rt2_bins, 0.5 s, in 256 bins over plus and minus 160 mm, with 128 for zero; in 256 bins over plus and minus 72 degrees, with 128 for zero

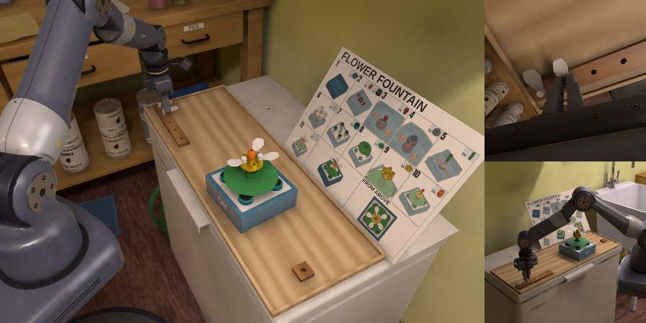R 622 193 45, 4 -5 -100, -57 -82 1, 8. Base. Camera -121 -560 746, 63 40 -67, 54 -84 0

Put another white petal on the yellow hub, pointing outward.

0 107 76 183 127 126 100 239 128 128 128
